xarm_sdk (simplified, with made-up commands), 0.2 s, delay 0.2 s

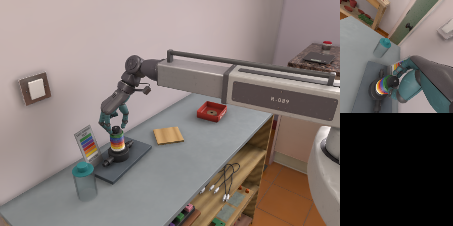R 776 -38 1005, 0 -2 -100, 62 79 -1, 38, tips 15 21 122, 23 74 123, 7 74 123, -9 31 78, -18 33 70. Base. Camera 328 713 1535, 27 -83 -48, -95 -31 -1
arm.set_servo_cartesian([775.9, -38.5, 1004.8, -179.2, 0.7, 142.0])
arm.set_gripper_position(343)
arm.move_thumb(14.5, 21.4, 122.2)
arm.move_index(23.4, 73.5, 123.0)
arm.move_middle(6.5, 74.3, 122.9)
arm.move_ring(-8.5, 31.3, 78.2)
arm.move_little(-18.1, 32.5, 69.8)
base.move(0.0, 0.0, 0.0)

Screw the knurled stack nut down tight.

arm.set_servo_cartesian([776.6, -37.9, 1004.5, -179.7, -0.1, 180.0])
arm.set_gripper_position(205)
arm.move_thumb(14.6, 29.9, 122.2)
arm.move_index(23.4, 65.5, 123.0)
arm.move_middle(6.5, 66.3, 122.9)
arm.move_ring(-8.8, 31.1, 77.5)
arm.move_little(-18.0, 32.5, 70.8)
base.move(0.1, 0.0, 0.0)
